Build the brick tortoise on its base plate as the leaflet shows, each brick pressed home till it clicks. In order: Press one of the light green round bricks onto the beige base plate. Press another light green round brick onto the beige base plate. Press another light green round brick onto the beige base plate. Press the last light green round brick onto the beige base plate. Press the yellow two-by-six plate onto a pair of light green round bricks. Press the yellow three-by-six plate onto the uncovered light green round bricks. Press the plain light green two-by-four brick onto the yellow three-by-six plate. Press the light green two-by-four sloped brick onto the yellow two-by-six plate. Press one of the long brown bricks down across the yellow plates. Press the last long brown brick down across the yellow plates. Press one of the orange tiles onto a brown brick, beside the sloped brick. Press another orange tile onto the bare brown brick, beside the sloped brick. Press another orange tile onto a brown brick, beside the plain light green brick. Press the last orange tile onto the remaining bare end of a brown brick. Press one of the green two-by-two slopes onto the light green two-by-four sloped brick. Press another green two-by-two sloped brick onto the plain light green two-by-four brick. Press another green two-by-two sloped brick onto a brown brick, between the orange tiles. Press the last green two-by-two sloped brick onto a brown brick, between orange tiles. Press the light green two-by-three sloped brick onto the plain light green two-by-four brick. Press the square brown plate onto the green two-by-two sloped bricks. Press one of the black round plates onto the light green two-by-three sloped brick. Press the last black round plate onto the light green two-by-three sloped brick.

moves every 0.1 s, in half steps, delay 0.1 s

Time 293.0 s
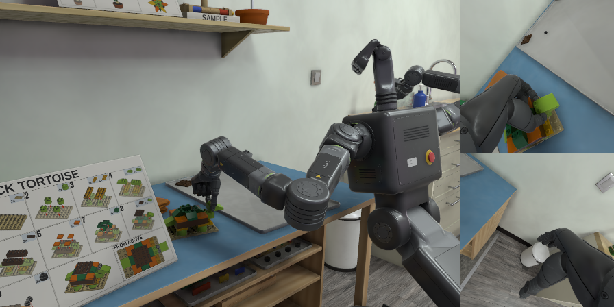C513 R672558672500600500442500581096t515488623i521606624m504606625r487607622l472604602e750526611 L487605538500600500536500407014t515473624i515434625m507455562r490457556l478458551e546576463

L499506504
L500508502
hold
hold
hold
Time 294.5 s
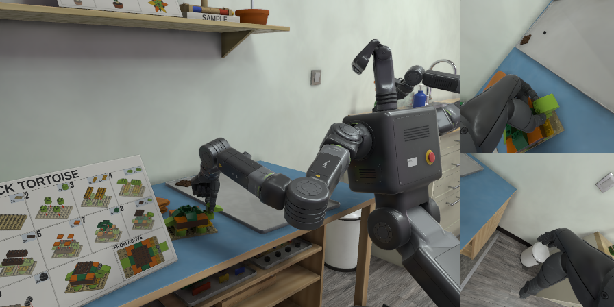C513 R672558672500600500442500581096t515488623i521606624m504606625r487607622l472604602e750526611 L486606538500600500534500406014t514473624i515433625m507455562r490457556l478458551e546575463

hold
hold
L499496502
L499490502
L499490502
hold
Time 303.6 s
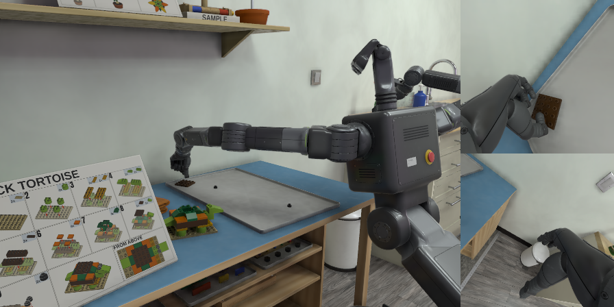C513 R672558672500600500442500581096t515488623i521606624m504606625r487607622l472604602e750526610 L454615646500600500532500405019t517477606i517430608m506457575r490460566l478461559e507556563

L501530498
L500536498500502500500
L500528498
L500516498
L501508498t500498501i500503500
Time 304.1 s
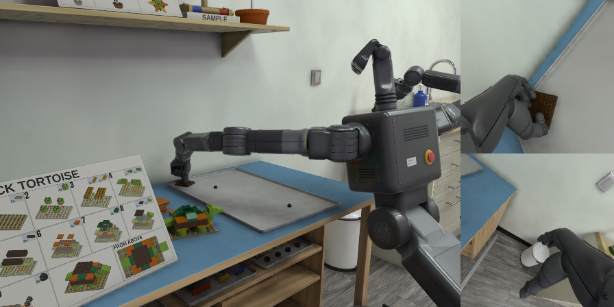C513 R672558672500600500442500581096t515488623i521606624m504606625r487607622l472604602e750526610 L454622646500600500531500405019t517477606i517430608m506457575r490460566l478461559e508559564

L501504498t500496500i500505500
hold
Lt501496500i501505500
L500502498t500499500i500502499
Lt500496499i501505498m500500498r500500498l501500498
Lt500493497i501508496m500500497r500500497
Lt501492497i502509496m500500497l501499497
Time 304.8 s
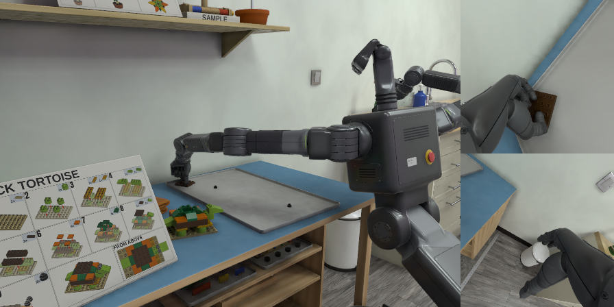C513 R672558672500600500442500581096t515488623i521606624m504606625r487607622l472604602e750526611 L454622646500600500531500405015t517475606i517433608m506457574r490460566l479461559e508560564

Lt501491497i502510496m500500497r500500497
Lm500500497r500500497l501500497
Lt500491497m500500497l500500498
L500500498m500500497r500500497l500500498
L500498498m500500497l500500498
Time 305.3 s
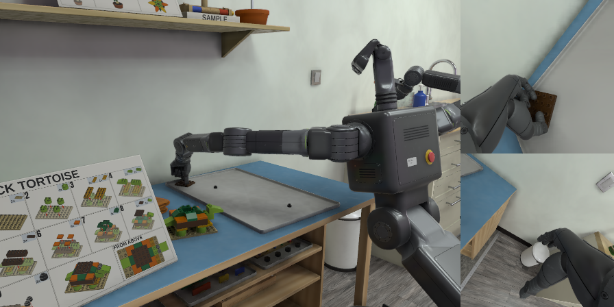C513 R672558672500600500442500581096t515488623i521606624m504606625r487607622l472604602e750526611 L454622646500600500531500405015t517475606i518433608m506457569r491460561l479460555e508560564

L500494498m500500497r500500497l500499498
L501482498
L501464498m500500497r499499498l500499498
L501440498
L502418500e497454495
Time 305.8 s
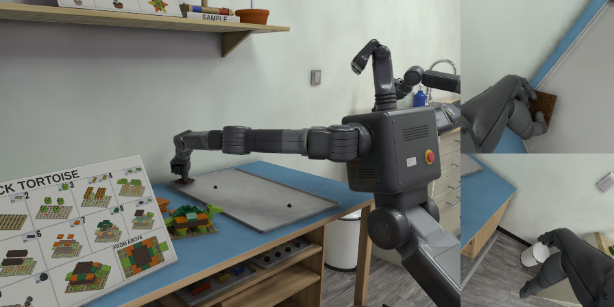C513 R672558672500600500442500581096t515488623i521606624m504606625r487607622l472604602e750526610 L454618646500600500531500405015t517475607i518433608m506456565r490459557l479459552e508558563

L503406485502496500500m500499499r500499499l500499499e489442472
L507410459500492498500e483438438
L509432424500484500500e476444397
L513464396500478500500r500498499e478458372
L515486379500476500500e487470359
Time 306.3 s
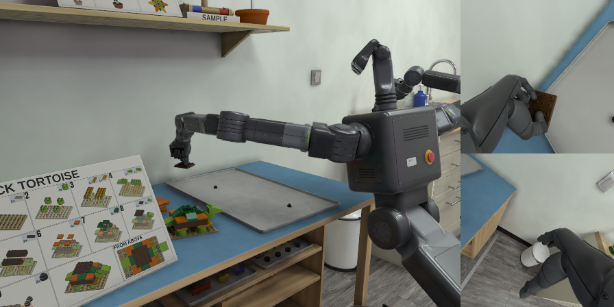C513 R672558672500600500442500581096t515488623i521606624m504606625r487607622l472604602e750526610 L455599637499600500538500408015t517475607i518433608m506456563r490458556l478458551e504545551

L519498372500474498500e497480363
L520500376500474498500
L520500376500474498500
L518498377500474498500
L518498375500474498500
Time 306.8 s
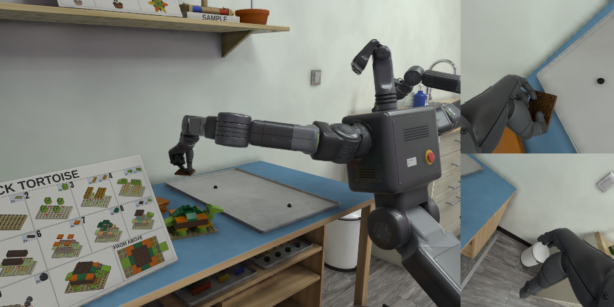C513 R672558672500600500442500581096t515488623i521606624m504606625r487607622l472604602e750526611 L459598606500600500558500418015t517475607i518433608m506456563r490457556l478458551e504542518

L518498375500474500500
L518498375498474500500
L518498375498474499500
L516498377498474499500
L516498375498474499500e563572419
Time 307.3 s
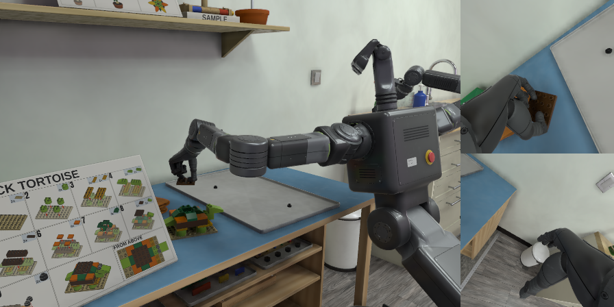C513 R672558672500600500442500581096t515488623i521606624m504606625r487607622l472604602e750526611 L463598576500600501574501433015t517475607i518433608m506456563r490457556l478458551e514553490

L516498375498474500500e567572427
L516500377500474498500e569566436
L516500377498476499500e571556444
L514500386498478499500e568552455
L512500401498480500500e560542465
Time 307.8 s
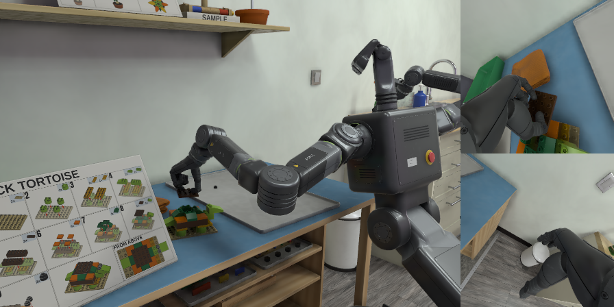C513 R672558672500600500442500581096t515488623i521606624m504606625r487607622l472604602e750526611 L468598545500600501587501451015t517475607i518433608m506456563r490457556l478458551e530570472

L509508424498484499500e547530474
L507516449498488499500
L504516472
L500510490
L500502498
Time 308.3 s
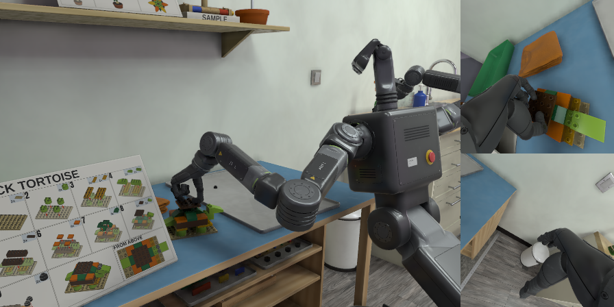C513 R672558672500600500442500581096t515488623i521606624m504606625r487607622l472604602e750526610 L470601531500600500592500461015t517475607i518433608m506456563r490457556l478458551e542578466

hold
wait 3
L497500505
L497500507
hold
hold
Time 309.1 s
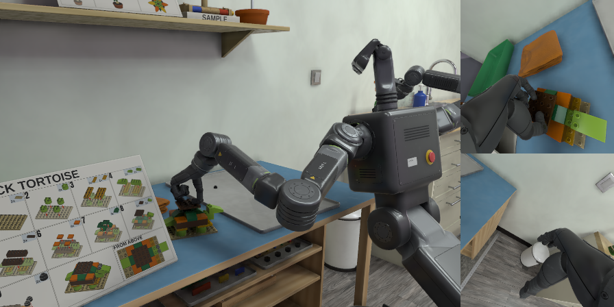C513 R672558672500600500442500581096t515488623i521606624m504606625r487607622l472604602e750526611 L469602531500600500592500461015t517475607i518433608m506456563r490457556l478458551e542577466

hold
L500504502500498500500
L500508500
L500510500500498500500
L500508502
L499506502
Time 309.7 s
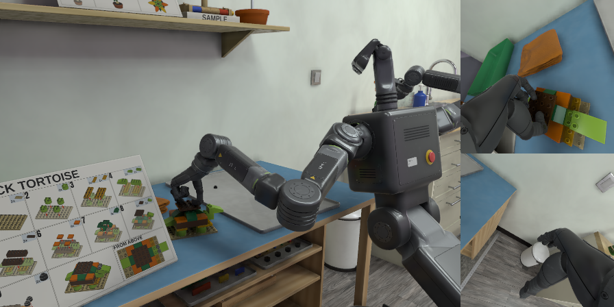C513 R672558672500600500442500581096t515488623i521606624m504606625r487607622l472604602e750526611 L469603531500600500592500461015t517475607i518433608m506456563r490457556l478458551e542577466

L499504502
L500508502t501491496i501509497
L500512502
L500516502
L500520500
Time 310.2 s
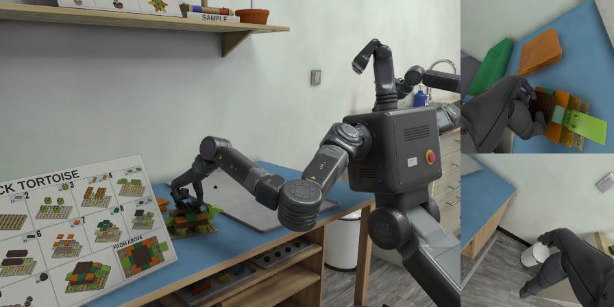C513 R672558672500600500442500581096t515488623i521606624m504606625r487607622l472604602e750526611 L469604531500600500592500462015t517475607i517433608m506456563r490457556l478458551e542578466

L500526500
L500530500e506512501
L500528500
Lt501492498i502510496
hold
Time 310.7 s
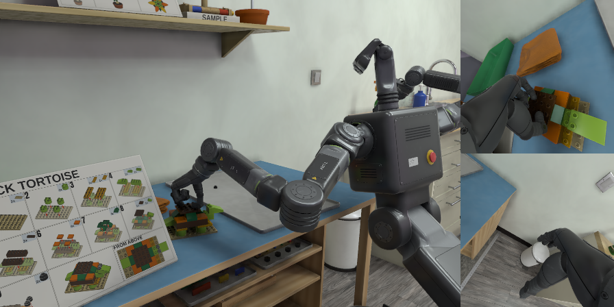C513 R672558672500600500442500581096t515488623i521606624m504606625r487607622l472604602e750526611 L469605531499600501592501462016t517474606i517432608m506456563r490457556l478458551e543578466

hold
L500530500498500500500
L500534502497500505500
hold
hold
hold
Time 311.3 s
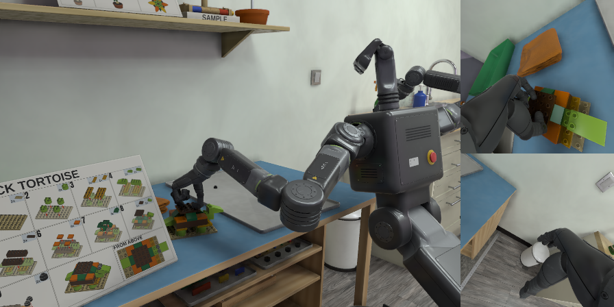C513 R673558672500600500442500581096t515488623i521606624m504606625r487607622l472604602e750526611 L469605531497600499592503462015t516474605i517432608m506456563r490457556l478458551e542578466

hold
L500538498
L500540498
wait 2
L500520498t501494499i501508497
L500502498t500498500i500503500
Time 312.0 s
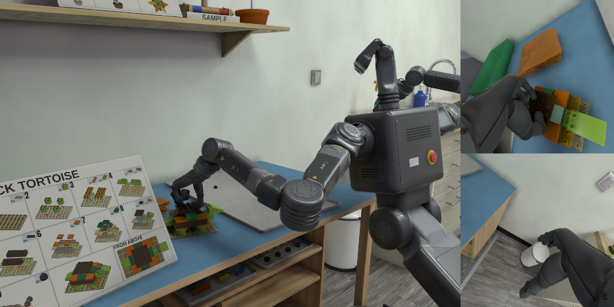C513 R673558672500600500442500581096t515488623i521606624m504606625r487607622l472604602e750526611 L469605531497600499592502462016t516474605i517432608m506456563r490457556l478458551e542578466

L500494498t500501500i500499500
L500490500t500502499
L502486500t500502500i500498500
L502484500t501498501i500503500m500501511r500503510l501503509
L502488500501500498500t501496501i501505500
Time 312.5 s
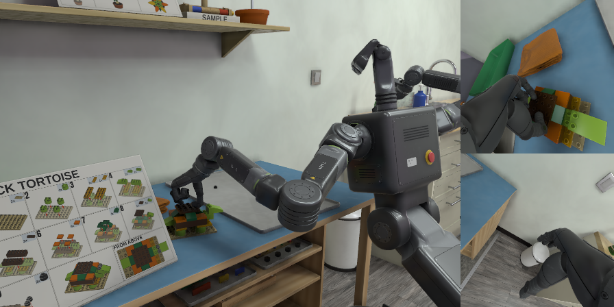C513 R672558672500600500442500581096t515488623i521606624m504606625r487607622l472604602e750526610 L469604531498600499592502462018t516476605i517431608m506456563r490457556l478458551e543578466

L502492500501500494500r500502509
L500498500t501496500i501505500e497504503
L500502502i500503500
L500506502t500498500
L500506502t500498500
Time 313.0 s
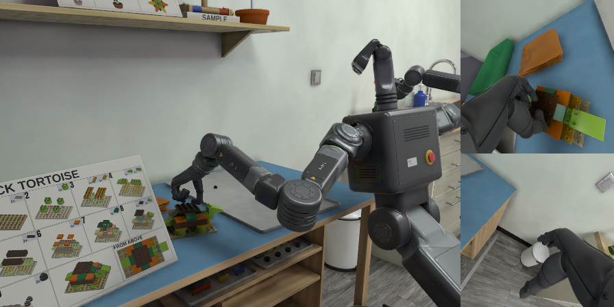C513 R672558672500600500442500581096t515488623i521606624m504606625r487607622l472604602e750526610 L470602530500600500592500462009t518471606i518438608m506457574r490460566l479461560e542578466

L500510502t500501499i500502499
L499512502t500498499i501504498m500500498r500500498l500499498
L499516502t500500499i500501500m500500501r500501500l500499500
L500514500t500496499i500503499m500500499r500500499l500500499
L500516500t500499501i499497501m500500501r500500501l500500501
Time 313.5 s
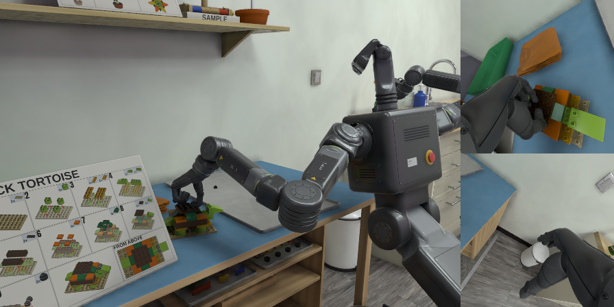C513 R672558672500600500442500581096t515488623i521606624m504606625r487607622l472604602e750526610 L470605531500600500592500462005t518469605i519441606m506457573r490460565l479461559e543578465

L500520500i499497502m500500501
L500524500500500498500i499496503
L500530500t500501502i499495504
hold
Lt500502503i499495505
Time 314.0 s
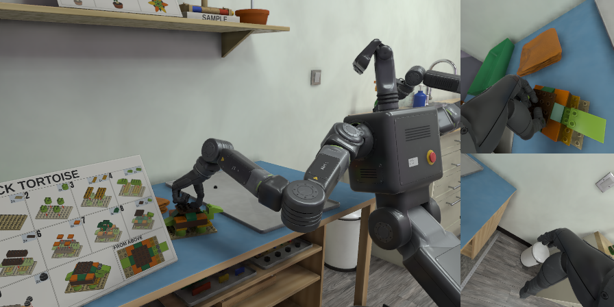C513 R673558672500600500442500581096t515488623i521606624m504606625r487607622l472604602e750526611 L470605531498600501592502462003t518466604i518440605m506457574r490460566l479461560e543578465

Lt500503504i499494505
Li498494506
Lt500504504i498493506
L500520500t500504505
L500506500i498492507e499504502
L500496500t500505505e497502503
L498494500i498492506e497502503
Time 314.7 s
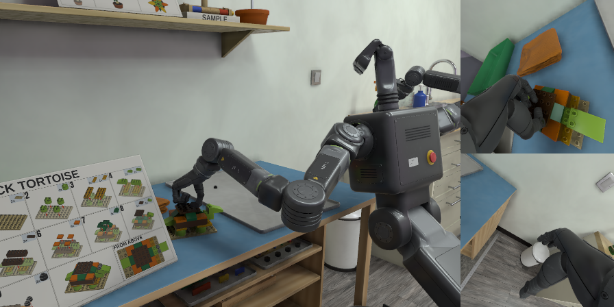C513 R672558672500600500442500581096t515488623i521606624m504606625r487607622l472604602e750526611 L470605531499600501592502462003t517467606i518439607m506457574r490460566l479461560e543578465

L500486502
L501472506500502498500t500501500i499495502
L504464528500510500500t500501498i499496499
L510468559500522500500t500500497i501502496
L514480587498530500500i501504496
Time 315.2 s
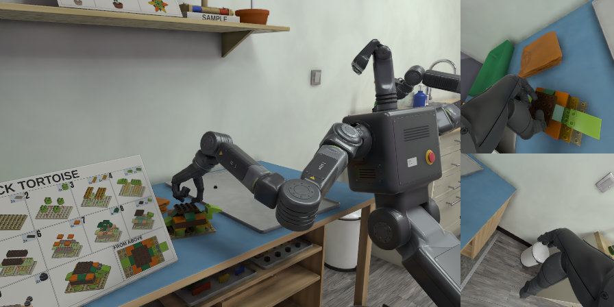C513 R672558672500600500442500581096t515488623i521606624m504606625r487607622l472604602e750526610 L470600532500600501591500460012t517471609i516432612m506457574r490460566l479461560e541577466

L516490603500536500500i501504497e448468531
L518496611500540500500e445466536
L518500611500540500500e444460540
L518500611500540500500e443456546
L518500611500540500500
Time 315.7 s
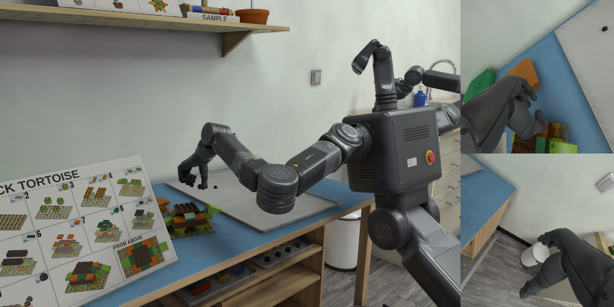C513 R672558672500600500442500581096t515488623i521606624m504606625r487607622l472604602e750526610 L474597556500600500575500434010t517471607i518435608m506457574r490460566l479461560e528569474

L518498611502540500500
L520502610502540500500
L518500611502538500500
L518500611500540500500
L520498610500540500500
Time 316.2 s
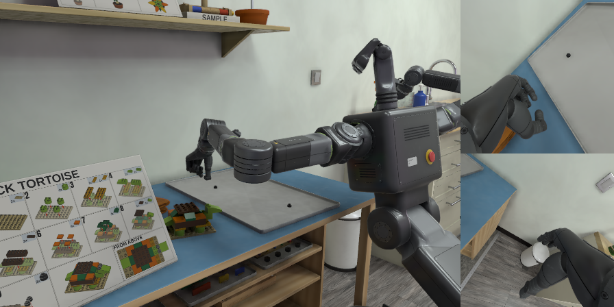C513 R672558672500600500442500581096t515488623i521606624m504606625r487607622l472604602e751526611 L478598583500600500549500413010t517471607i518435608m506457574r490460566l479461560e515554488

L520498610502540500500
L519498608502538500500
L517500609502540500500
L517500609500540502500
L517500609500540502500
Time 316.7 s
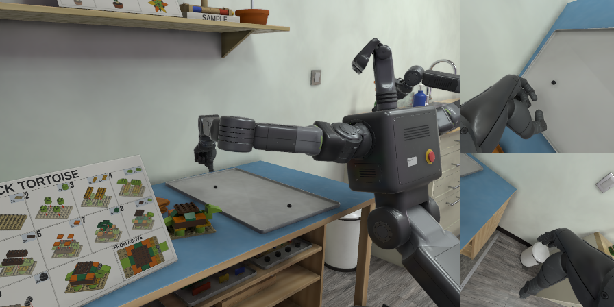C513 R672558672500600500442500581096t515488623i521606624m504606625r487607622l472604602e751526610 L483597610501600500517499401010t517471607i518435608m506457574r490460566l479461560e505542512

L519512600502536500500e490494605
L516534585502530500500
L509556557502520500500
L504568528500510502500
L501564506
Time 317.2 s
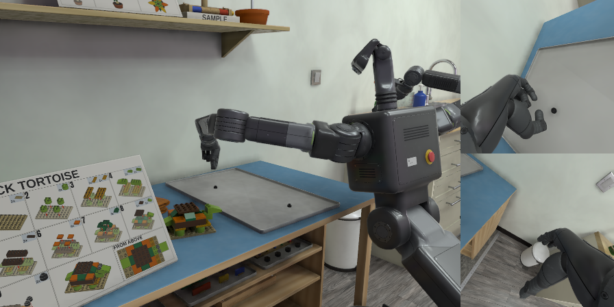C513 R672558672500600500442500581096t515488623i521606624m504606625r487607622l472604602e751526610 L487603633500600500489500401010t517471607i518435608m506457574r490460566l479461560e503543536

L501550498
L501530498502500500500
L501514498
L500502498
hold
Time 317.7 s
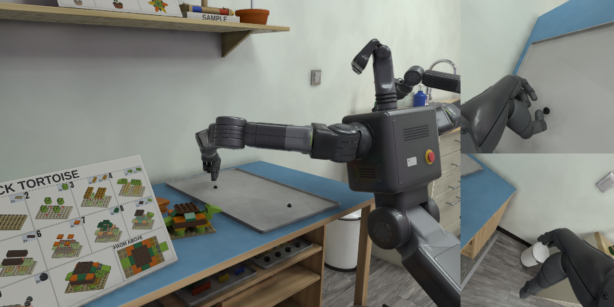C513 R672558672500600500442500581096t515488623i521606624m504606625r487607622l472604602e751526610 L487615634500600500488500401010t517471607i518435608m506457574r490460566l479461560e502548538

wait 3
L501498496
hold
L501496496
hold
hold
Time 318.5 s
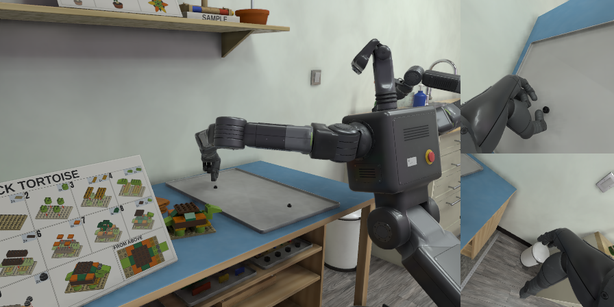C513 R672558672500600500442500581096t515488623i521606624m504606625r487607622l472604602e751526611 L487615633500600500488500401010t517471607i518435608m506457574r490460566l479461560e502548538

hold
L500516500
L500532500e500508508
L500536500
L500526500
L500516500
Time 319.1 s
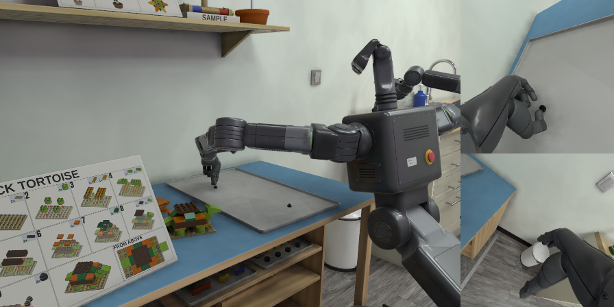C513 R672558672500600500442500581096t515488623i521606624m504606625r487607622l472604602e750526611 L487619634500600500488500401010t517471607i518435608m506457574r490460566l479461560e502549539

L501510498t500499500i500503500
Lt500497500i500505500
L500500498t500496500
Lt500496500i501505500
Li501505500
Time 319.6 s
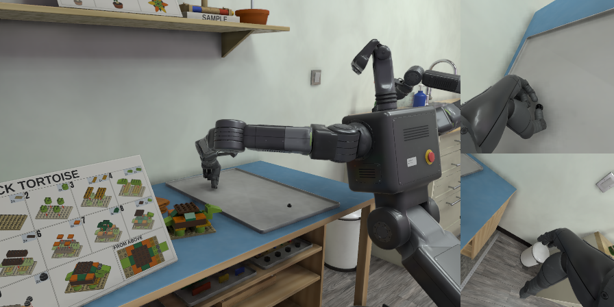C513 R672558672500600500442500581096t515488623i521606624m504606625r487607622l472604602e750526611 L487622634500600500488500401006t517469607i518439608m506457574r490460566l479461560e502550539

Lt500498500i501505500
Lt500498500i500505500
Lt500497500i500505500
Lt500497500i500502500
Lt501499498i501503498m500500499
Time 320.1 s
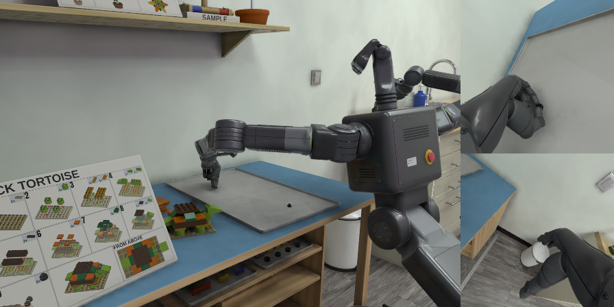C513 R672558672500600500442500581096t515488623i521606624m504606625r487607622l472604602e750526611 L487622634500600500488500401000t517465607i519445609m507457574r490460566l479461560e502550539

Lt501498497i501504496m500500497r500500498l500500498
Li501504497r500500497
L502500500t500495498i501505498m500500497l501500497
Lm500500497r500500497
Lt500496498m500500497r500500497l501499498
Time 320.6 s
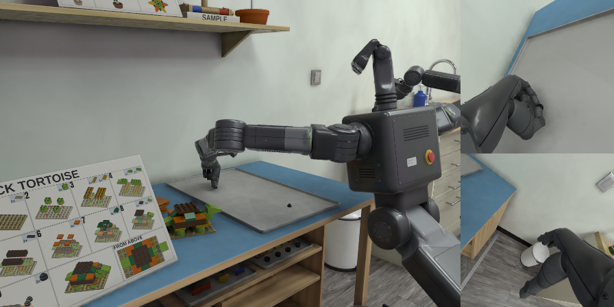C513 R672558672500600500442500581096t515488623i521606624m504606625r487607622l472604602e750526611 L487622634500600500488500401000t518466606i519446608m507457571r490460563l479461557e502550539

Lt500495498m500500497l500500498
L500500498t500494497i500506497m500500497r500500497l500500498
Lt500493496m500500497l500500498
L500498498t500492496i501508496m500500497r500499497l500499498
L500496498t501491496i502508495m500500497l500499498
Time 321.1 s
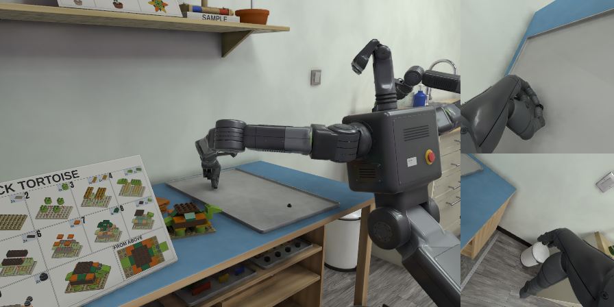C513 R672558672500600500442500581096t515488623i521606624m504606625r487607622l472604602e750526611 L487622634500600500488500401000t517466607i519446608m507457566r490460559l479460554e502550539

L500492498m500499498l500499498
L500486500t500493497i501506497m500499498r499499498l500499498
L500472500t500496498i500504498m500499499
L500456500m500499500r499498499
L500436498t501496498m500500501r500499501l500500501
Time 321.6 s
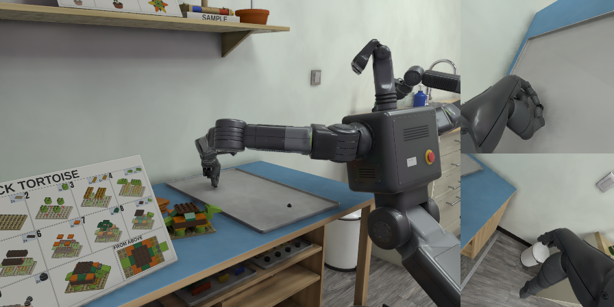C513 R672558672500600500442500581096t515488623i521606624m504606625r487607622l472604602e750526611 L487620634500600500488500401000t517465607i519446609m507456563r490458557l478458551e502550539

L501420496e502464491
L503408485500504500500e503462479
L502406467500512500500e502470467
L500434432500522500500e501490442
L499466402500532500500i500505497m500500501e501506426
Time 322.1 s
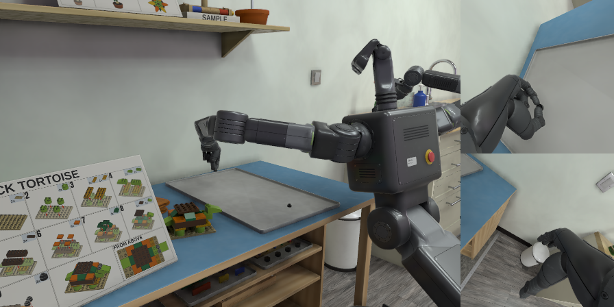C513 R672558672500600500442500581096t515488623i521606624m504606625r487607622l472604602e750526611 L487601631500600500485500401000t518465607i519446609m507456564r490458558l478458552e503542534

L497490384500538500500t501495497i501506496
L498496379500540498500t500494497m500500499r500500499l501500499
L500502379498540499500t500493497i501507496
L501500381498540499500t500492496i501508495l500500499
L499500381500542500500t501491495r500499499
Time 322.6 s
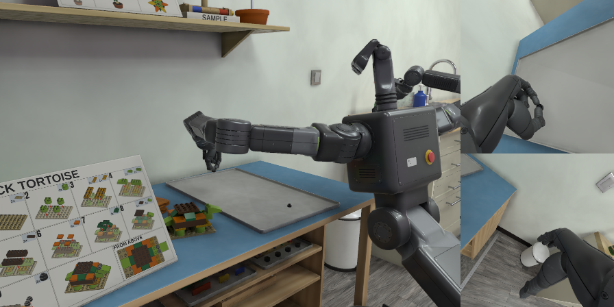C513 R672558672500600500442500581096t515488623i521606624m504606625r487607622l472604602e750526610 L487597605500600500457500410000t518466607i519446608m507456564r490458557l478458552e504546514

L499500381500542500500m500499499
L498500379498540499500
L500500379498540499500
L499500381498540499500
L499500381498540500500
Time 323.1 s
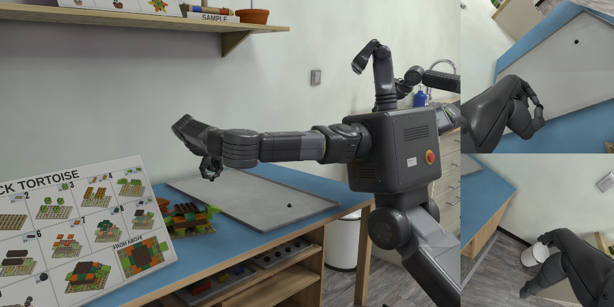C513 R672558672500600500442500581096t515488623i521606624m504606625r487607622l472604602e750526611 L486597573500600501427500432000t518466607i519446608m507455563r490457556l478458551e511552495

L499500383498540500500
L499502389498538499500
L498508404498532499500
L498514422498526499500
L500522447498518500500
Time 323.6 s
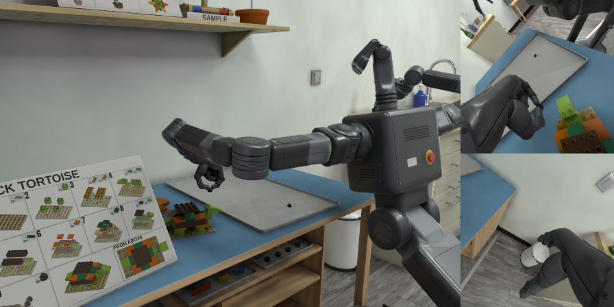C513 R672558672500600500442500581096t515488623i521606624m504606625r487607622l472604602e750526611 L486597548500600501411500455000t518466607i519446608m507455563r490457556l478458551e515555487

L499524471498512500500
L500518490t500494497i501506497
Lt500496498i501504498
L500500502m500501501r500500501
Lm500501502r500501501l501500501
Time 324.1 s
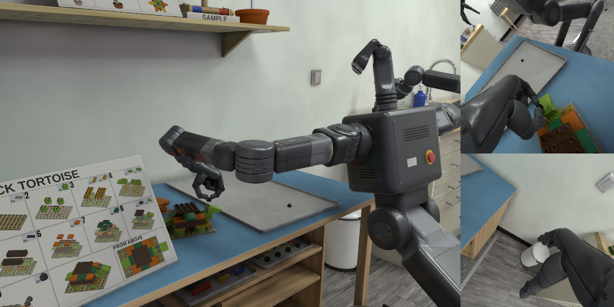C513 R672558672500600500442500581096t515488623i521606624m504606625r487607622l472604602e750526611 L486602541500600500407500464000t518466607i519446609m507455563r490457556l478458551e517556485

hold
hold
hold
L501498504
hold
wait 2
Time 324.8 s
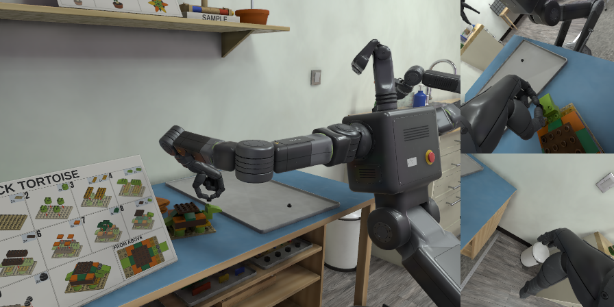C513 R672558672500600500442500581096t515488623i521606624m504606625r487607622l472604602e750526611 L486602541500600500407500464000t517466607i519446609m507456564r490458557l478458552e517556485

L496504501
L492508500
L493510497
L498508499
L500506500
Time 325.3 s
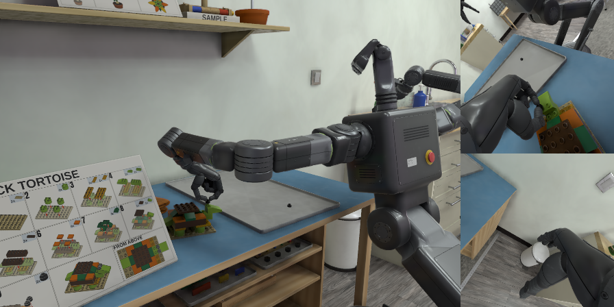C513 R672558672500600500442500581096t515488623i521606624m504606625r487607622l472604602e750526611 L485603541500600500407500464000t517466607i519446609m507456564r490458557l478458552e517555486

L500506502
L500504502
hold
Li501505497
Lt501494498
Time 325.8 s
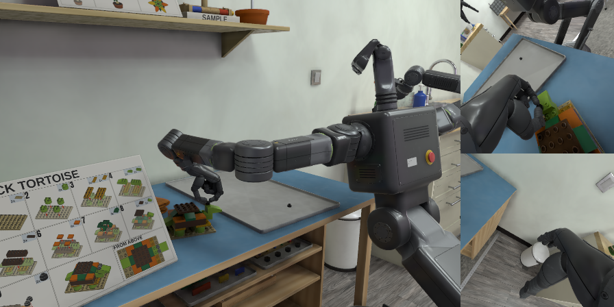C513 R672558672500600500442500581096t515488623i521606624m504606625r487607622l472604602e750526611 L485604541500600500407500464000t517466607i519446609m507456564r490458557l478458552e517555485

Lt501494497i501506496m500500499r500499499
L500502502l500500499
L500508502t501493497i501507496
L500510502t500494498i501506497m500499499
L500512500t500493497i501506496
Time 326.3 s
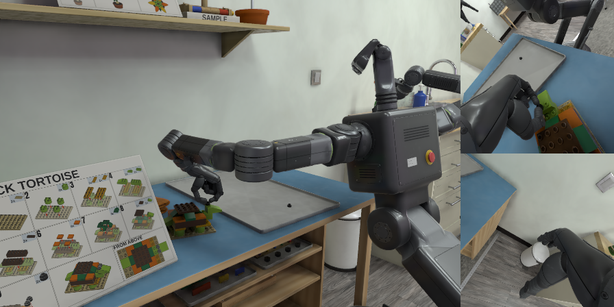C513 R672558672500600500442500581096t515488623i521606624m504606625r487607622l472604602e750526611 L485605541500600500407500464000t518466607i519446608m507455563r490457556l478458551e517555486

L500512500i501507496
Lt500492496
Li502508496
hold
hold
Lr499500499
